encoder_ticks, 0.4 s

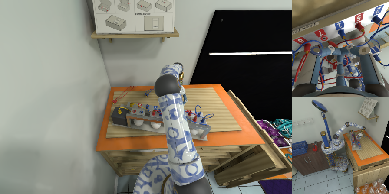R joints -15 53 -40 73 16 90 125, 502 -99 993, -48 -10 -87, -73 -50 46, 0, tips 0 -5 133, 7 3 135, -7 3 134. Torso joints 571. Base. Head -3 46. Camera 20 147 1597, 70 -4 -72, -5 -100 0
1877,2647,1588,2879,2230,3072,3469,0,0,-5,133,7,3,135,-7,3,134,571,0,0,2048,2014,2569

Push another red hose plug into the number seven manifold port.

1873,2664,1596,2875,2241,3061,3481,0,0,2,128,-7,-4,124,5,-3,125,571,0,0,2048,2014,2570
